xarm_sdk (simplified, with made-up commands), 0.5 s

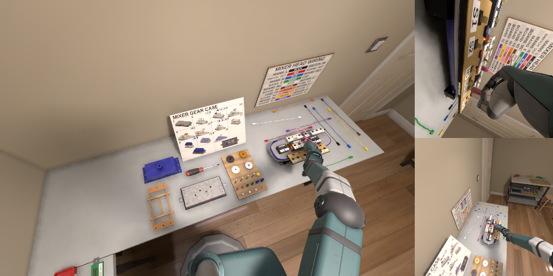R 616 587 125, 89 13 -43, -16 99 -3, 0, tips 17 42 106, 19 52 108, 7 45 62. Base. Head 82 58. Camera -53 239 931, 7 52 -85, 99 -14 0
arm.set_servo_cartesian([615.6, 587.1, 125.3, -176.4, 64.6, -167.5])
arm.set_gripper_position(0)
arm.move_thumb(17.0, 42.4, 106.0)
arm.move_index(19.0, 52.0, 108.0)
arm.move_middle(6.7, 44.8, 62.5)
base.move(0.0, 0.0, 0.0)
head.move(82.0, 58.1)

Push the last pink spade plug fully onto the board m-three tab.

arm.set_servo_cartesian([615.1, 585.0, 108.1, -175.1, 63.9, -166.3])
arm.move_thumb(22.9, 68.0, 84.3)
arm.move_index(26.0, 27.0, 85.3)
arm.move_middle(6.7, 44.7, 62.4)
